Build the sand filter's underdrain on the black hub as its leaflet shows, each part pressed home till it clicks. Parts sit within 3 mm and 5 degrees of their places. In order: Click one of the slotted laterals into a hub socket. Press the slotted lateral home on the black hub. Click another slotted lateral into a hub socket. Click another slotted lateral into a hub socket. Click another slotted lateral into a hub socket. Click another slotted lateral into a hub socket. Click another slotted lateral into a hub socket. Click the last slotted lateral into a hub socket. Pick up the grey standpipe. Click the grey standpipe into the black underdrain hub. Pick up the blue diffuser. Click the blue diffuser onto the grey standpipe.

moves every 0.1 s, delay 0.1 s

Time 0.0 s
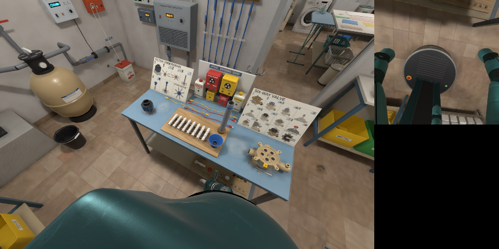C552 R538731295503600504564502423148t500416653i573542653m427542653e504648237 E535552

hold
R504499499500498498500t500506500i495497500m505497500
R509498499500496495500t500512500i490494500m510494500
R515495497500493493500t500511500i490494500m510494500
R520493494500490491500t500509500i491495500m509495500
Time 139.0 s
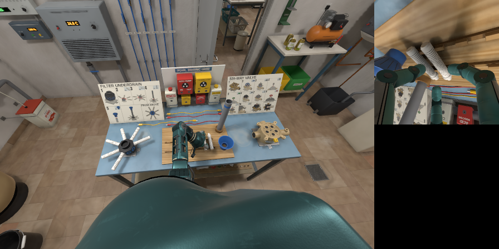C555 R528695353541584536435500576044t500470653i527515653m474515653e495640280 E474555

R506514506500501500500
R508517507
R508515507
R506512505
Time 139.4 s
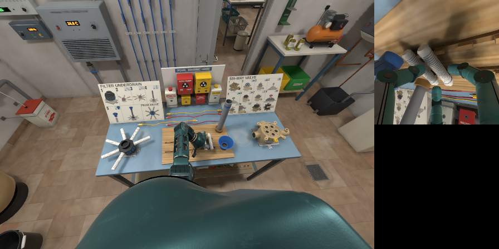C555 R531701355542584535436500577044t500470653i527515653m474515653e496638284 E474555

R504508504t500503500i497498500m503498500
R503506502t500505500i495497500m505497500
R502503502t500505500
R501502501t500505500i495497500m505497500
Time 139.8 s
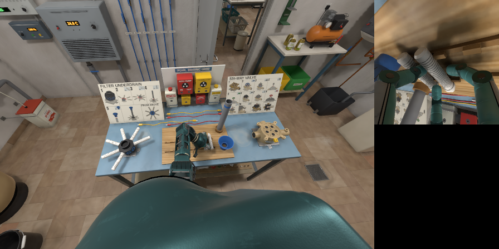C555 R532704357542584535436500577035t500474653i523513653m478513653e497636287 E474555

Rt500505500i495497500m505497500
R501501501t500501500i495497500m505497500
R501501501t500499500i499499500m505497500
R502501501t500507497i491495496m508495496
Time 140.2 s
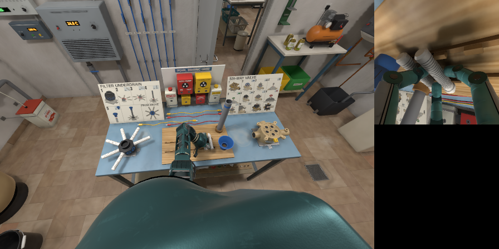C555 R533705357542584535436500577028t500476653i520511653m482510653e497636288 E474555

R502501500t500521490i475486485m523487485
R502501500t500532482i463478471m535480471
R502501500t500530481i458476464m536479468
R501501500t500523485i455474460m532482471
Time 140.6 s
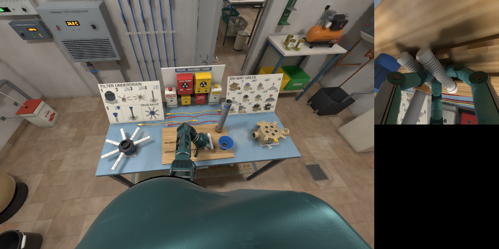C555 R534705358542584536436500577015t500489648i522513653m490506649e497635288 E474555

Rt500519487i456474464m529483473
R499501500t500515490m528484474
hold
R499498500
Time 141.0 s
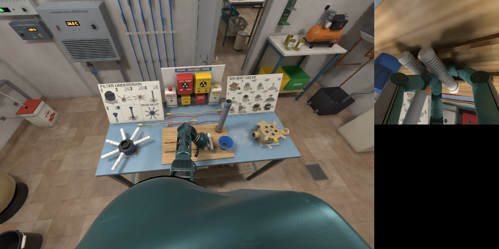C555 R534705358542584535436500577011t500494645i524514654m493504648e497635288 E474555

R499495500
R499489500
R499485500t500510493i460477471m523487480
R500483500t500506496i464479477m518489485
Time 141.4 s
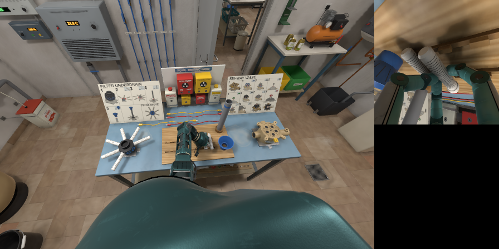C555 R534702357542584535436500577011t500494645i524514654m493504648e497636287 E474555

R500483500
R500489500
R500496500
hold
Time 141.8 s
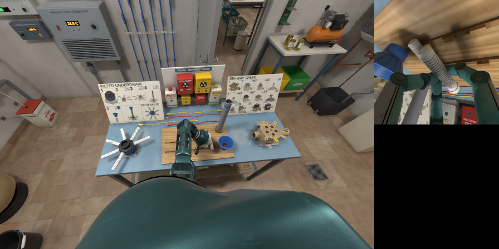C555 R534696357542584535436500577011t500494645i524514654m493504648e497637286 E474555

hold
R493492498501499503500
R483485496503497506500
R469486492505494511500
R458493488506492514500t500510494i460477473m522487482
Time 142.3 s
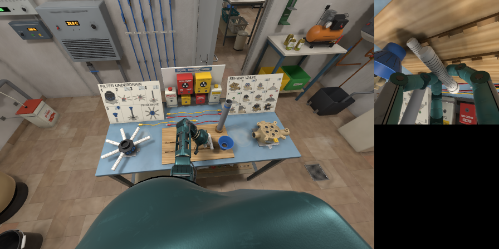C555 R531693357537585538434496575011t500494645i524514654m493504648e497638282 E474555

R452497484506491514500t500513492i457475468m525486478
R450499482506492514500t500515490i455474464m528484474
R450500481505492514500
R450501480503492514500
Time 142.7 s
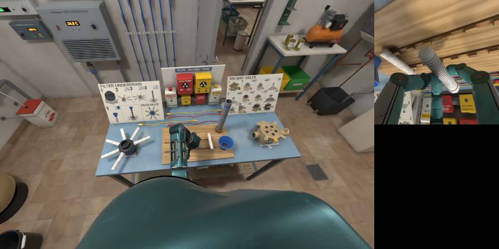C555 R511691351516586548429476566011t500494645i524514654m493504648e495644270 E474555

R450502480502492515500
R451502482502492516500
R451502483501491517500
R451501485500491518500
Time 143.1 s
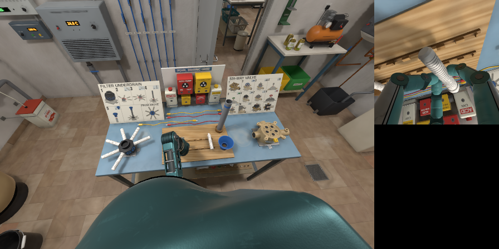C555 R489691343492585552429458557010t500494645i524514654m493504648e494646259 E474555

R452501486499492518500
R453501487499493518500
R454500486497493519500
R454500485495493518500
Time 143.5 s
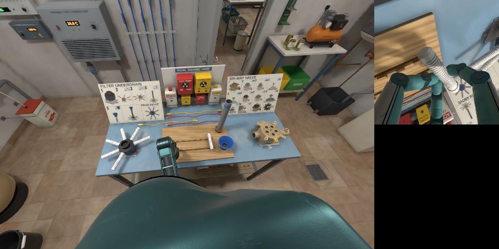C555 R468692337465580549435441549010t500494645i524514654m493504648e494647254 E474555

R455501485493493517500
R455503484492494516500
R457506482489493514500
R459510480486493511500
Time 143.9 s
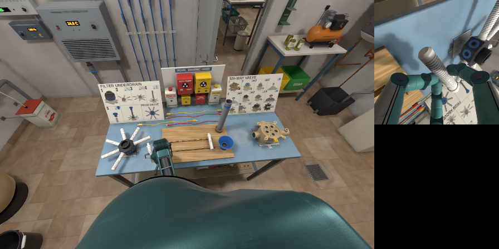C555 R449692330443572539447431549010t500494645i524514654m493504648e493647254 E474555

R463512480484493508500
R467514480483492504500
R472514482483492501500
R477512486485493499500
